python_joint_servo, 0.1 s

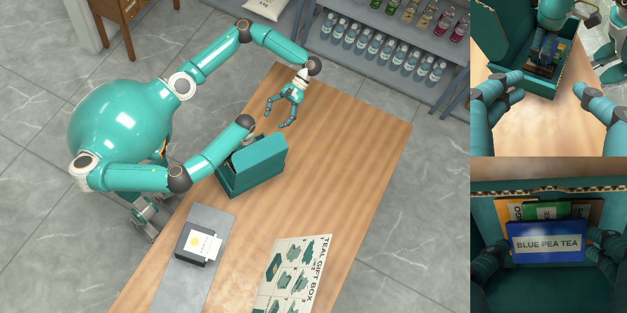R joints 136 6 -81 66 99 -91 20, 430 200 50, 13 -7 -99, 36 93 -2, 85, tips 0 -53 145, 12 49 146, -12 49 146. L joints 86 109 -58 86 159 -91 1, 435 370 159, -5 -79 -61, -100 7 0, 56, tips 0 37 146, 12 -36 147, -12 -36 147. Torso joints 383. Base. Camera 803 -440 1572, -25 37 -89, 79 61 4
right.servo_j([2.370, 0.112, -1.407, 1.158, 1.735, -1.587, 0.343])
right.gripper.move(0.085)
right.move_thumb(0.000, -0.053, 0.145)
right.move_index(0.012, 0.049, 0.146)
right.move_middle(-0.012, 0.049, 0.146)
left.servo_j([1.500, 1.900, -1.021, 1.506, 2.767, -1.597, 0.010])
left.gripper.move(0.056)
left.move_thumb(0.000, 0.037, 0.146)
left.move_index(0.012, -0.036, 0.147)
left.move_middle(-0.012, -0.036, 0.147)
torso.move(0.383)
base.move(0.000, 0.000, 0.000)

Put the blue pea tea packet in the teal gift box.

right.servo_j([2.369, 0.114, -1.407, 1.162, 1.733, -1.585, 0.346])
right.gripper.move(0.070)
right.move_thumb(0.000, -0.044, 0.145)
right.move_index(0.012, 0.040, 0.146)
right.move_middle(-0.012, 0.041, 0.146)
left.move_index(0.012, -0.037, 0.147)
